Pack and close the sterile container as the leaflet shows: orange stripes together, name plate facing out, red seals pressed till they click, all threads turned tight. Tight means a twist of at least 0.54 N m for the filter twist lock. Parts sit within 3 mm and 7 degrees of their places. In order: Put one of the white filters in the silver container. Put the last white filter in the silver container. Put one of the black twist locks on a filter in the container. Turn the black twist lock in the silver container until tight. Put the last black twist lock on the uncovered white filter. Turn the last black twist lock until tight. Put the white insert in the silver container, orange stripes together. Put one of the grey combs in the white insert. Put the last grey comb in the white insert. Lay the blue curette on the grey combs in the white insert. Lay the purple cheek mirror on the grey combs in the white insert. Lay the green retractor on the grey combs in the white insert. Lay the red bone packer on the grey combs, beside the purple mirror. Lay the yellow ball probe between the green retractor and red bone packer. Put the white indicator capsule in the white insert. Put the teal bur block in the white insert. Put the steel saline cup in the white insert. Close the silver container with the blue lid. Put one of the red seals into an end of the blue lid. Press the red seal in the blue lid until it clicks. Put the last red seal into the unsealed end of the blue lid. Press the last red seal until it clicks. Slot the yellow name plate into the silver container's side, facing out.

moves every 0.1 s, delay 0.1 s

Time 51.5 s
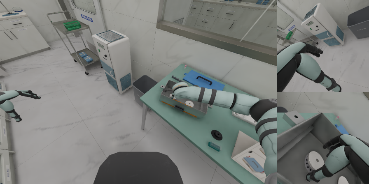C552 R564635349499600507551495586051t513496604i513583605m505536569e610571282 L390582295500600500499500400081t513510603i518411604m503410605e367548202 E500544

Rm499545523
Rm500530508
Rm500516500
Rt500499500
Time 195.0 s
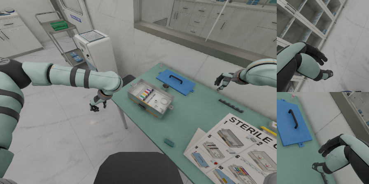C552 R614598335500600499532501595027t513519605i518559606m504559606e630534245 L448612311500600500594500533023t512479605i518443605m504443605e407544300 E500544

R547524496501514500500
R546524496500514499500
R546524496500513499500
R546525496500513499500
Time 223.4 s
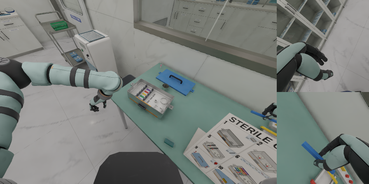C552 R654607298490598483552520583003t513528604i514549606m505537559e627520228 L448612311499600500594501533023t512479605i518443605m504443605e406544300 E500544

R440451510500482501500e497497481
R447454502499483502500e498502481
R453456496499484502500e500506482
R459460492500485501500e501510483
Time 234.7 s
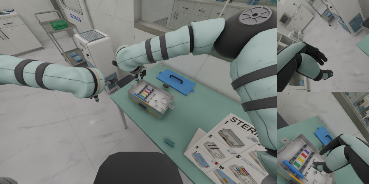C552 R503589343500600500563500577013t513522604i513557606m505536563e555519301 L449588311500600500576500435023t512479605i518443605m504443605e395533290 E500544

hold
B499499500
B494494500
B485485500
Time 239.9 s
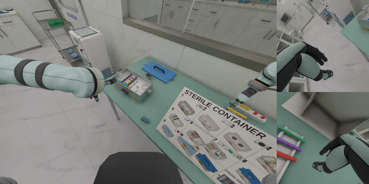C552 R633611311516598511415519451013t513522604i513557606m505536563e630546252 L449588311500600500576500435023t512479605i518443605m504443605e394533290 E500544

R513530464500485499500e503498487
R507538478499491499500
R503534489
R500524497500499500500
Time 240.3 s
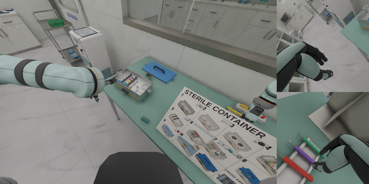C552 R640625296515598514429521433013t513522604i513557606m505536563e632545245 L449588311500600500576500435023t512479605i518443605m504443605e394533290 E500544

R499512499
hold
hold
hold
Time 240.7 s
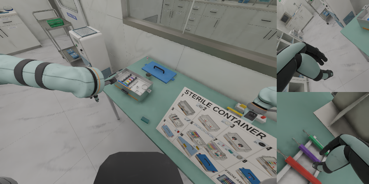C552 R640632295514598514430520432013t513522604i513557606m505536563e632549246 L449588311500600500576500435023t512479605i518443605m504443605e394532290 E500544

hold
hold
R498498499
hold
hold
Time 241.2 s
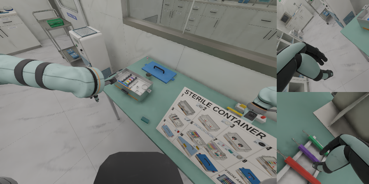C552 R640632295515598514430521432013t513522604i513557606m505536563e632549246 L449588311500600500576500435023t512479605i518443605m504443605e394533290 E500544

hold
R499505498
R499511498500499500500
R499511498
R499509499
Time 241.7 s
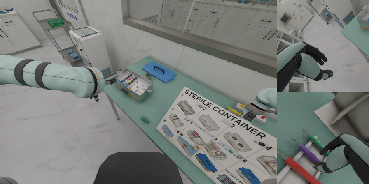C552 R640635295514598514430520431013t513522604i513557606m505536563e632551246 L449588311500600500576500435023t512479605i518443605m504443605e394533290 E500544

R499507499
R499506499
R499503499
hold
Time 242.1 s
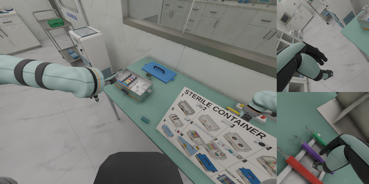C552 R640639295514598514430520431013t513522604i513557606m505536563e632554247 L449588311500600500576500435023t512479605i518443605m504443605e394532290 E500544

hold
Rt500505500i500493500
hold
Rt500505500i501493500
Rt500504500i501493500
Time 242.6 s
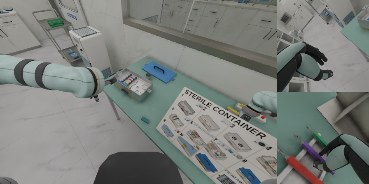C552 R640639295514598514430520431007t513525605i513553606m505536563e632554247 L449588311500600500576500435023t512479605i518443605m504443605e394533290 E500544

Rt500504500i501493500
Rt500502499i501496498
Rt500504499i501496498m500500498
Ri500497498
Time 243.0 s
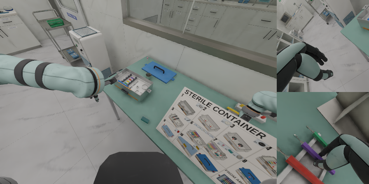C552 R640639295514598514430520431003t513526605i514548606m505536563e632554247 L449588311500600500576500435023t512479605i518443605m504443605e394533290 E500544

Rm500500497
hold
hold
R499488499
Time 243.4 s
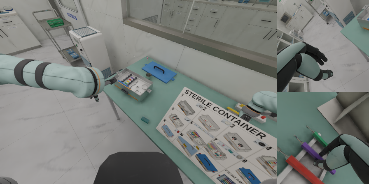C552 R640639295514598514430520431003t513527605i513548606m505536560e632554247 L449588311500600500576500435023t512479605i518443605m504443605e394532290 E500544

R499477499
R499467499t500503499m500500499
R499459499
R499456499
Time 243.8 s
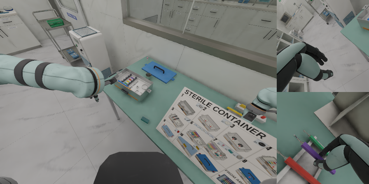C552 R640631295515598515430521431003t513527605i513548606m505536559e632548245 L449588311500600500576500435023t512479605i518443605m504443605e394532290 E500544

R499459499
R499468499
R499478498
R499488498
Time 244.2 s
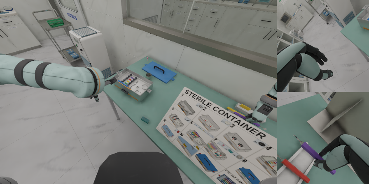C552 R640614295515598515430521431003t513527605i513548605m505536559e632539242 L449588311500600500576500435023t512479605i518443605m504443605e394533290 E500544

hold
hold
hold
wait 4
B501500503
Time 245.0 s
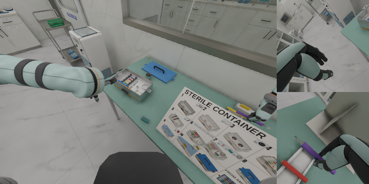C552 R640612294514598514430520431003t513527605i513548605m505536559e632537241 L449588311500600500576500435023t512479605i518443605m504443605e394533290 E500544

B503500513
B506500528
R498498500 B509500541
B512500553
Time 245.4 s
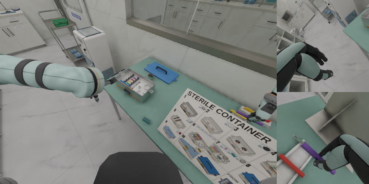C552 R639612295514598515430521431003t513527605i513548605m505536559e631537242 L448588311500600500576500435023t512479605i518443605m504443605e393533291 E500544

Rt501504499m500500499 B514501562
B515501568
B515501571
B515501571
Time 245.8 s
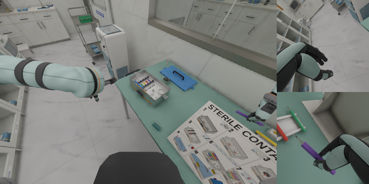C552 R639612294514598514430520431003t513527605i513548605m505537558e631537241 L448588311500600500576500435023t512479605i518443605m504443605e393533290 E500544

B515501567
B514501561
B512500553
B509500542
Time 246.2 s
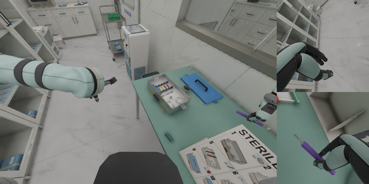C552 R639612294514598514430520431003t513527605i513548605m505537558e632537241 L449588311500600500576500435023t512479605i518443605m504443605e394532290 E500544

B506500528
B503500513
hold
hold
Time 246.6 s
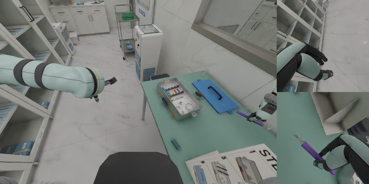C552 R640611294515598514430520431003t513527605i513548605m505537558e632537240 L449588311500600500576500435023t512479605i518443605m504443605e394532289 E500544

hold
hold
hold
hold
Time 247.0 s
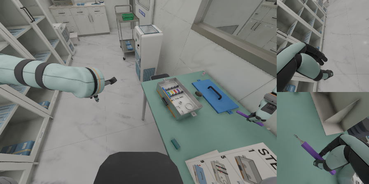C552 R639612294514598514430520431003t513527605i513548605m505537558e632537241 L449588311500600500576500435023t512479605i518443605m504443605e394533290 E500544

hold
R491498507500501500500
R482498516501503499500
R473499526501505499500
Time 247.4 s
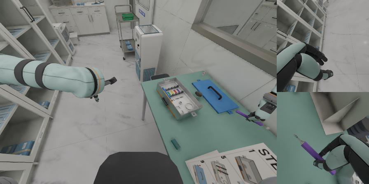C552 R638612296514598514430520432003t513527605i513548605m505537558e632538242 L449588311500600500576500435023t512479605i518443605m504443605e394533290 E500544

R465499533501506499500
R462498536502507499500
R461498538502507498500
R460498538502507498500
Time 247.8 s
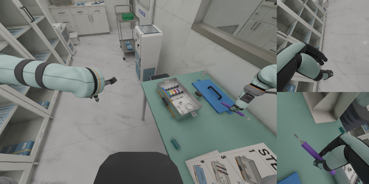C552 R625612310518597514424523439003t513527605i513548605m505537558e631545250 L449588311500600500576500435023t512479605i518443605m504443605e394533290 E500544

R460498538502507499500
R460499538502507499500
R460499538502507499500
R461498537501507499500
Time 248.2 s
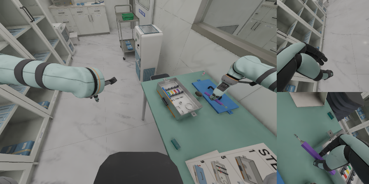C552 R607612327522597514419526448003t513527605i513548605m505537558e625552265 L449588311500600500576500435023t512479605i518443605m504443605e394532290 E500544

R461498538501507498500
R461499538502507498500
R461501537502507498500
R463503536502507498500
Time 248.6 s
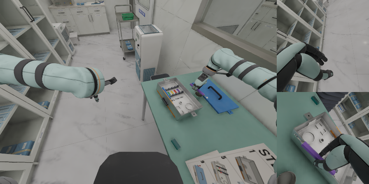C552 R591612345525596512414528457003t513527605i513548605m505537558e613557281 L449588311500600500576500435023t512479605i518443605m504443605e394532290 E500544

R467505532502506498500
R476509522502504499500
R486511513501503500500
R495507505
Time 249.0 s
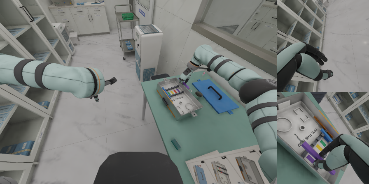C552 R577615359529595511411531465003t513527605i513548605m505537558e597560294 L449588311500600500576500435023t512479605i518443605m504443605e394532289 E500544

hold
hold
R500499498501500500500
hold
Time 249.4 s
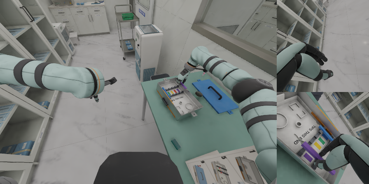C552 R575617361529595511411531466003t513527605i513548605m505537558e594561295 L449588311500600500576500435023t512479605i518443605m504443605e394532290 E500544

hold
hold
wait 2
R501498498
hold
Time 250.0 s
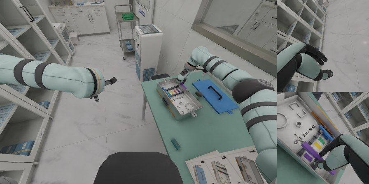C552 R575618361529595511411531466003t513527605i513548605m505537558e595561295 L449588311500600500576500435023t512479605i518443605m504443605e394532290 E500544

hold
hold
R499508498499500499500
R498519497499499499500
R498522497
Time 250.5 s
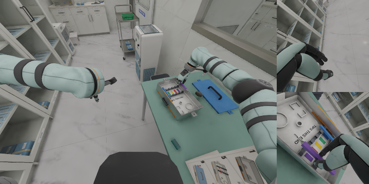C552 R576619360529595511411531466003t513527605i513548605m505537558e594562295 L449588311500600500576500435023t512479605i518443605m504443605e394532290 E500544

R499520498500500500500
R500515498
R500510498t499503499i500498499
R500504498t500501500i500499500
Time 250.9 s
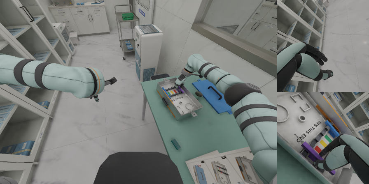C552 R575629360529595510411531465003t513527605i513548605m505537558e591567295 L449588311500600500576500435023t512479605i518443605m504443605e394532290 E500544

Rt500499500i500501500
Rt500498500i500501500
Rt500498500i500502500
Rt500497500i499503500
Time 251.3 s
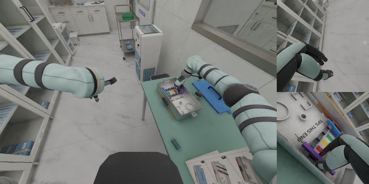C552 R575630360529595510411531466005t513525605i513549606m505536558e591567295 L449588311500600500576500435023t512479605i518443605m504443605e394532290 E500544

Rt500496500i499504500
Rt501495500
R500498499i500502500
Rt500495500
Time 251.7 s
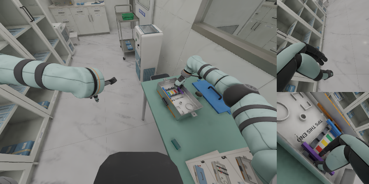C552 R575630360529595510411531465008t513524604i513553606m505536558e591567295 L449588311500600500576500435023t512479605i518443605m504443605e394532290 E500544

Rt500494500
R501497499
R501496499e497495503
R500494498
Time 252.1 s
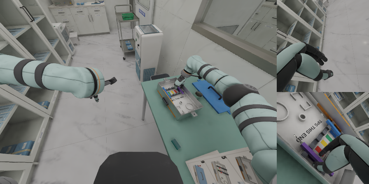C552 R575630360529595510411531466011t514522604i513554606m505536558e591567296 L449588311500600500576500435023t512479605i518443605m504443605e394532290 E500544

R500491498
R501487498t500497501
R500485498
R499490499t500501501i500502500m500500501
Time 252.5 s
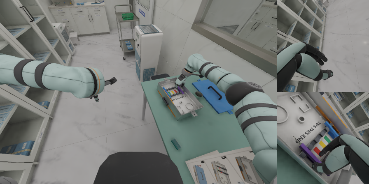C552 R575627360529595510411531466014t514519604i513554606m505536558e592565295 L449588311500600500576500435023t512479605i518443605m504443605e394532290 E500544

R500495499t500503500
Rt500503500
Rt499504500m500500502
R499497498500501500500t499501500i500502500
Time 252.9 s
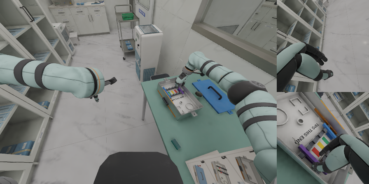C552 R575624360529595510411531465013t514520605i513555606m505536559e593564296 L449588311500600500576500435023t512479605i518443605m504443605e394532290 E500544

R498489496500506501500m500500502
R495479493499512502500m500500502
R492471490499518504500
R491465488500524505500
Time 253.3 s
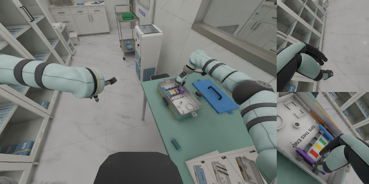C552 R574620359529595507408530474013t513521605i513557606m506536561e596562294 L449588311500600500576500435023t512479605i518443605m504443605e394532289 E500544

R490463486500527505500
R489463486500528506500
R489464486500529506500
R489464486501529506500
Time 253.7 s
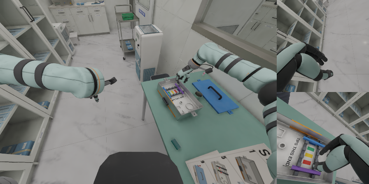C552 R569605353523597497403523512013t513521605i513557606m506536562e608554286 L449588311500600500576500435023t512479605i518443605m504443605e394532290 E500544

R489464486502528506500
R489464486502528505500
R490464485502528505500e513474482
R489465485503528505500
